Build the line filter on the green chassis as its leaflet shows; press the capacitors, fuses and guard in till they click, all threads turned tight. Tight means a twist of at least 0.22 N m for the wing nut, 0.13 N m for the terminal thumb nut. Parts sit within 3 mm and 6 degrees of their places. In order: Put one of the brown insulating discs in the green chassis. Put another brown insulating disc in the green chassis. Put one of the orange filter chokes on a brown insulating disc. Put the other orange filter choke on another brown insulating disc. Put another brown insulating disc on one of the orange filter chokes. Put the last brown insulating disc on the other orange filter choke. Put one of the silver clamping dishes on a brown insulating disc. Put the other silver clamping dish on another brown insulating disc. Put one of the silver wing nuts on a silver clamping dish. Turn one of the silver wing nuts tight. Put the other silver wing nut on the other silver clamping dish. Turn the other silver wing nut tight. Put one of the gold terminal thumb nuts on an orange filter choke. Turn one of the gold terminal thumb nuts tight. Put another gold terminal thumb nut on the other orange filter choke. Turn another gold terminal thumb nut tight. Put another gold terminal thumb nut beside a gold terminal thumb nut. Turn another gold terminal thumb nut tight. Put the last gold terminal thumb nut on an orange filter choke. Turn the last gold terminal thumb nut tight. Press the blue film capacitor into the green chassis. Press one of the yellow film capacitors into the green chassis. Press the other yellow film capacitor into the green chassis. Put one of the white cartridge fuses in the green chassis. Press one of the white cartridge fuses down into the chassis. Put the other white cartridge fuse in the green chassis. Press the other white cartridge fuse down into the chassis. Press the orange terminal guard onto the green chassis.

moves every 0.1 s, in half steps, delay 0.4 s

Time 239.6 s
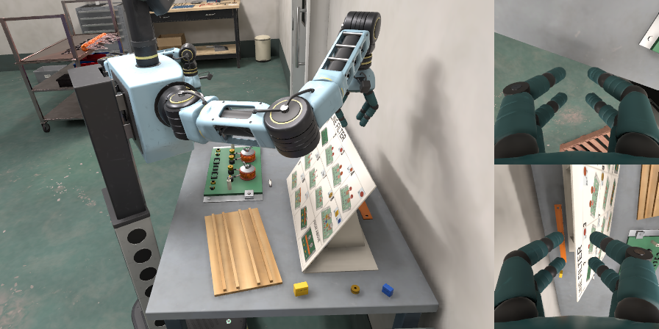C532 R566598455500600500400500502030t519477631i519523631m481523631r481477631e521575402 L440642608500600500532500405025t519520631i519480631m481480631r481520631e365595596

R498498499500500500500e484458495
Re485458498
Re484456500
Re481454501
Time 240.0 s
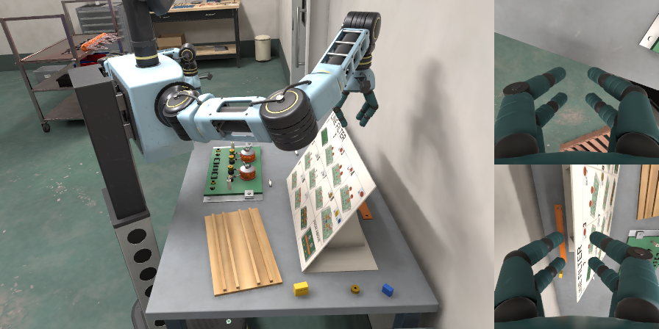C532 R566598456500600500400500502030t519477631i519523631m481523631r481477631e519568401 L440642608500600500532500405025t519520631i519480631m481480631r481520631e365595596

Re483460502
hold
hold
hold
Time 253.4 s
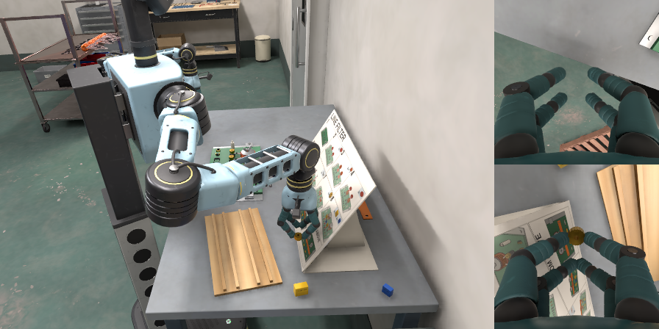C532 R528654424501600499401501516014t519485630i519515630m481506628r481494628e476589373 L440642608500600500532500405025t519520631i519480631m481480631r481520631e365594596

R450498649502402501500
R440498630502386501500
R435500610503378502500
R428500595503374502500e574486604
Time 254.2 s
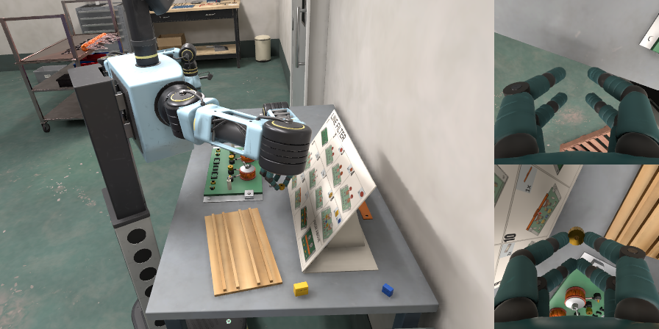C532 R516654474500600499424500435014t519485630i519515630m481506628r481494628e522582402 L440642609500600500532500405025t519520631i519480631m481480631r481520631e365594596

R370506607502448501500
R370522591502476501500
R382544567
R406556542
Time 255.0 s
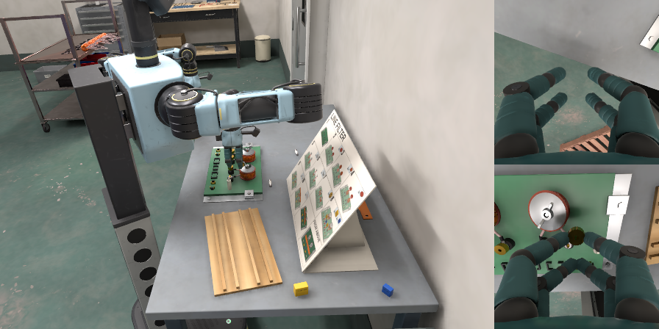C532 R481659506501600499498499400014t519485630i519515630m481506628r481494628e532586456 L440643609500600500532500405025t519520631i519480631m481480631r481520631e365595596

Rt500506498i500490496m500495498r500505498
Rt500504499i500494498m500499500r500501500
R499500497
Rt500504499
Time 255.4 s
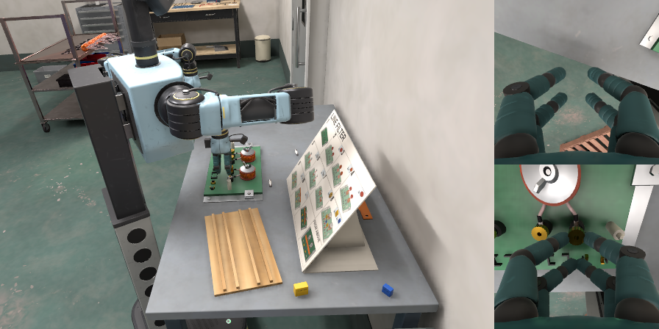C532 R475665508501600500498500400014t519485630i519515630m481506628r481494628e531589461 L440642609500600500532500405025t519520631i519480631m481480631r481520631e365595596

hold
R500500496
hold
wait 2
R499500497
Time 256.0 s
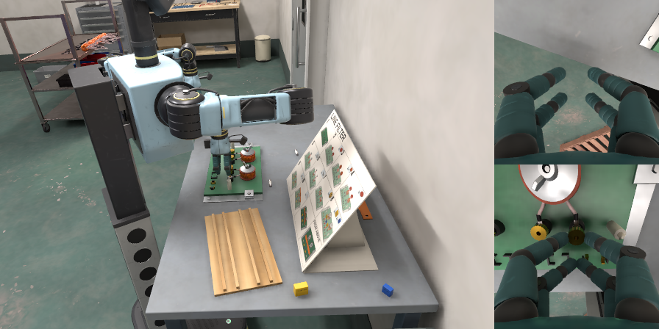C532 R475665508501600500498500400015t519484631i519516631m481507629r481493629e531589461 L440642609500600500532500405025t519520631i519480631m481480631r481520631e365595596

R500502496
R500506496
R499508497
R499510497
R499510497
R499508497
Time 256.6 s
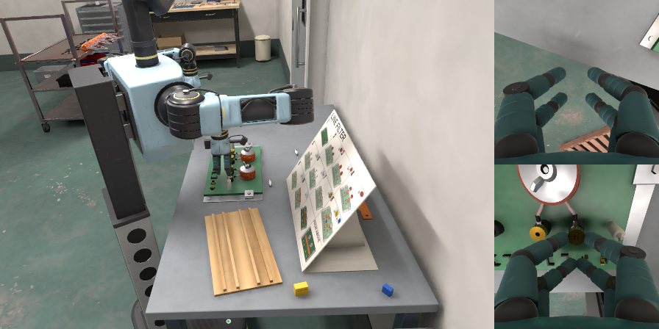C532 R475665508501600500498500400015t519484631i519516631m481507629r481493629e531590460 L440642609500600500532500405025t519520631i519480631m481480631r481520631e365595596

R499506497
hold
hold
hold
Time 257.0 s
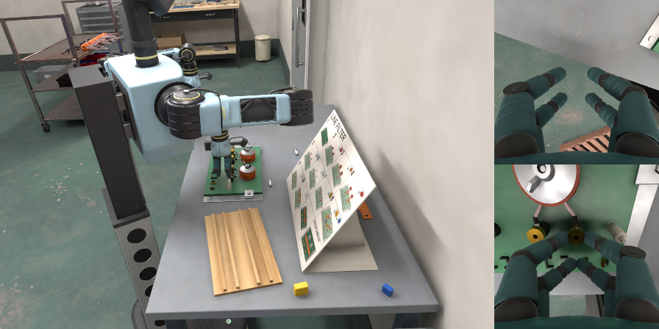C532 R475667508500600500498500400015t519484631i519516631m481507629r481493629e531591460 L440642609500600500532500405025t519520631i519480631m481480631r481520631e365595596

Rt500502499i500497499m500499499r500501499
Rt500501500i500501500m500499500r500499500
Rt500498500i500502500m500502500r500498500
Rt500496500i500504500m500504500r500496500
Rt500496500i500504500m500505500r500496500
Ri500502500m500505500r500495500
Rt500500499m500508501r500493501
Rt500501500m500508501r500493501
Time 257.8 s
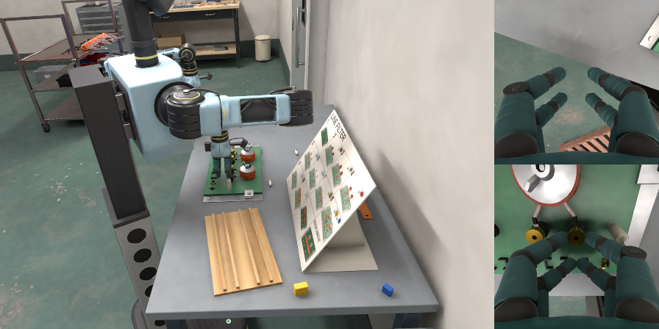C532 R475668508501600500499500400019t519482631i519517631m481508629r481491629e531591460 L440642609500600500532500405025t519520631i519480631m481480631r481520631e365595596

R489500498m500506501r500494501
R470502499m500504501r500496501
R462502498t500504500i500496500m500498501r500502501
hold
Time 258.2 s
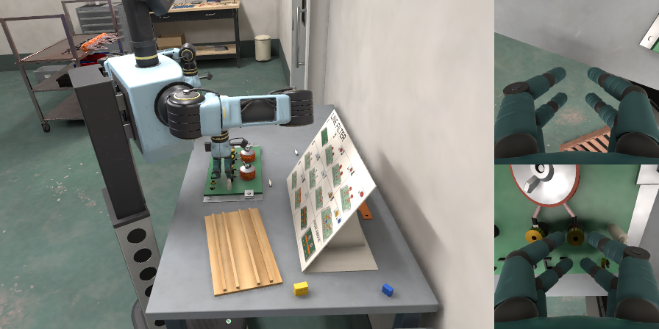C532 R475668508501600500498500400024t519480631i519520631m481515630r481485630e531591460 L440642609500600500532500405025t519520631i519480631m481480631r481520631e365595596

Rt500503499i500497499m500496499r500503499
Rt500511496i500484494m500484494r500516494
R501500491t500504499i500494498m500493498r500507498
R498500483t500508497i500487495m500487495r500514495
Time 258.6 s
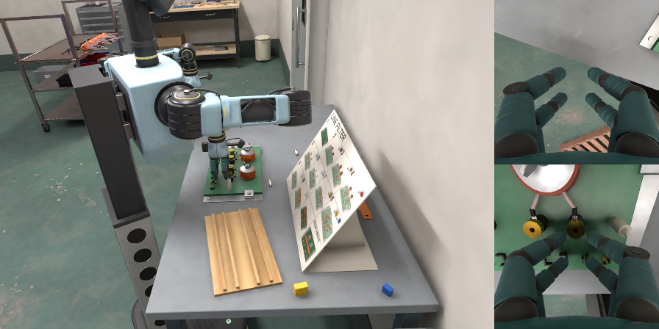C532 R471668508501600500498500400020t519482631i519518631m481518631r481482631e529592464 L440642609500600500532500405025t519520631i519480631m481480631r481520631e365595596

R521500480t500495502i500507503m500508503r500492503
R558500483e520474447
R574500500i500509504m500508503
R565500524t501497501
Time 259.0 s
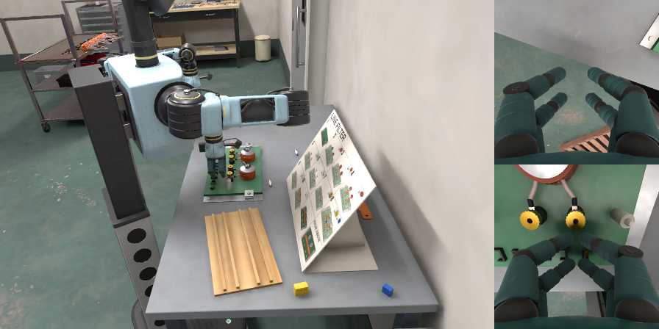C532 R470668507501600500498500400003t519490629i519508628m481508628r481492628e529592464 L440642609500600500532500405025t519520631i519480631m481480631r481520631e365595596

R518502529t502506499
R454500524500500500500
R422500503
R434498475
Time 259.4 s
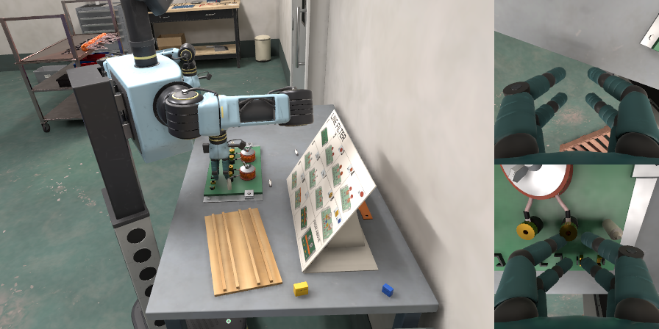C532 R477668506501600500499500400019t517479632i519514631m481514631r481485631e532589457 L439643609500600500533500405025t519520631i519480631m481480631r481520631e365595596

R487498467i500493498
R552498470
R578500493i500499500
R562500518
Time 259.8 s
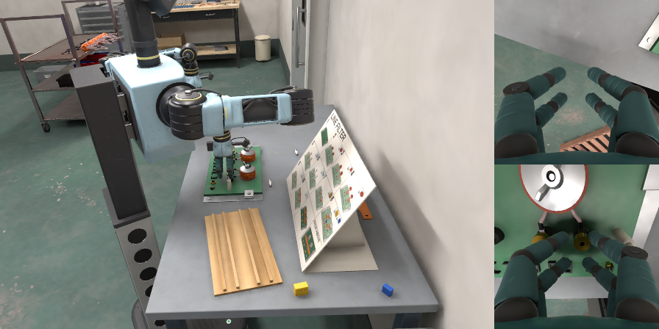C532 R472668509500600500499500400020t519484631i519520632m481515631r481484631e529591465 L441642608500600500532500405025t519520631i519480631m481480631r481520631e365595596

R509502528t501507498
R445500526
R421498505t500501500
R435498476
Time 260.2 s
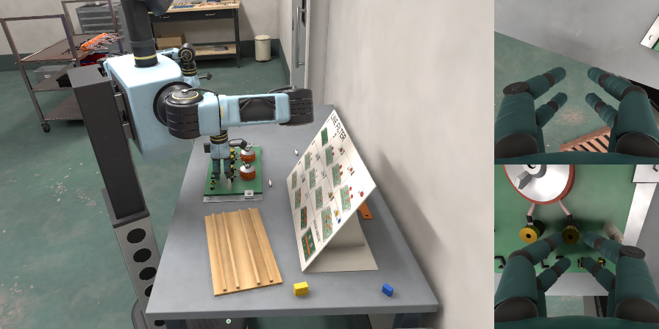C532 R478668506500600500499500400019t518481632i519516631m481515631r481484631e532589456 L440642609500600500532500405025t519520631i519480631m481480631r481520631e365595596

R491498464i500492498e508490482
R553500469i500497499
R578500490
R561500519
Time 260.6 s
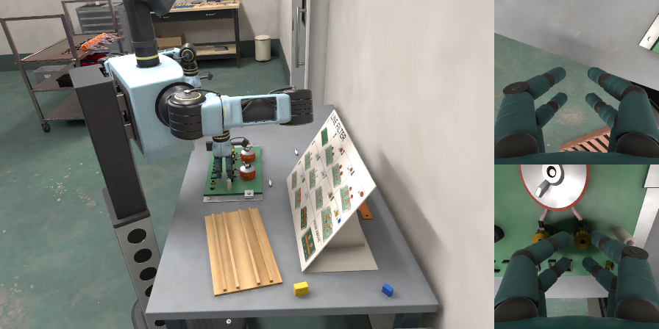C532 R472668509501600500499500400019t519485631i519520632m481515631r481484631e529592465 L440642609500600500532500405025t519520631i519480631m481480631r481520631e365595596

R509500528t501507498
R445500526
R422500503
R437498477
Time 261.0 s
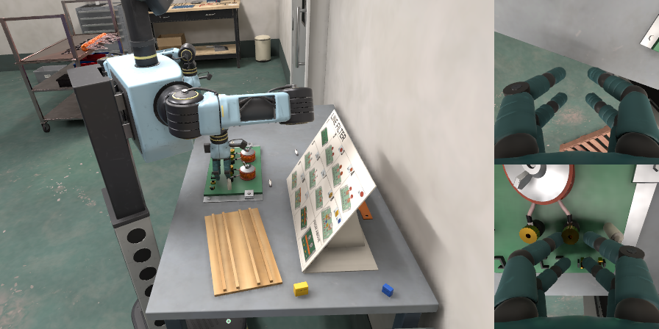C532 R478668506500600500499500400019t518480632i519515631m481515631r481484631e532588457 L440642609500600500532500405025t519520631i519480631m481480631r481520631e365595596

R492498465i500493498
R553500469
R578500490i500499500
R561500519t500501500
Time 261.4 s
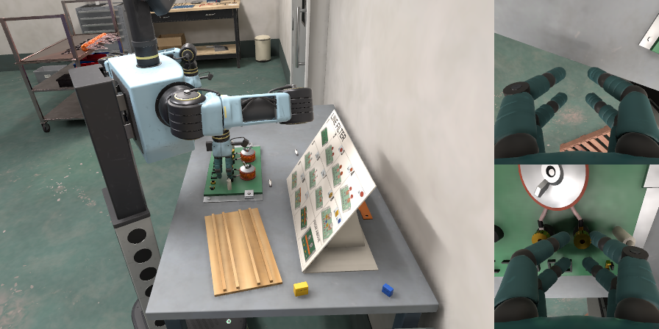C532 R472668509501600500499500400018t519485631i519519632m481515631r481484631e529591465 L441642609500600500532500405025t519520631i519480631m481480631r481520631e365595596

R509500528t501507498
R445500526e480508565
R422500503t500501500
R437498477
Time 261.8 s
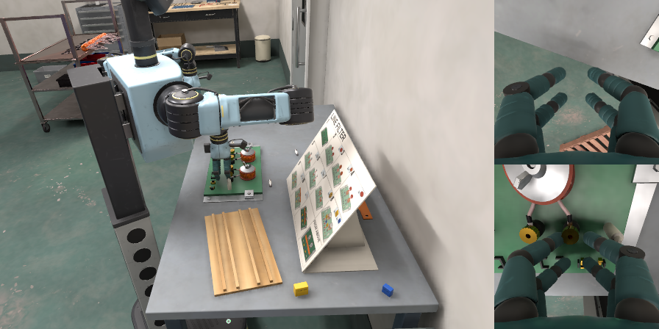C532 R478668506500600500499500400019t518481632i519515631m481515631r481484631e532589456 L440642609500600500532500405025t519520631i519480631m481480631r481520631e365595596

R491498464i500492498
R553500469i500497499
R578500490
R561500519t501501499
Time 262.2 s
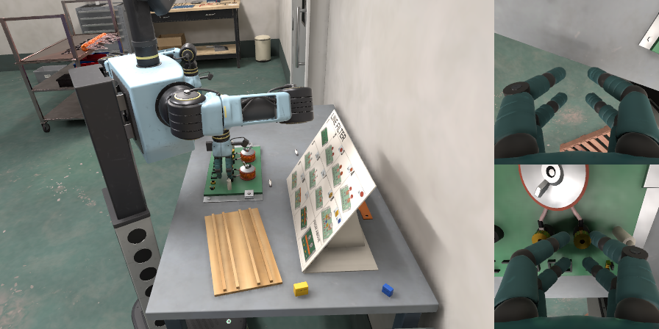C532 R472668509501600500499500400019t519485631i519520632m481515631r481484631e529590465 L441642609500600500532500405025t519520631i519480631m481480631r481520631e365595596

R509500528t501508498
R445500526t500503499
R421500505t500501500i500501500
R437498477t500499500
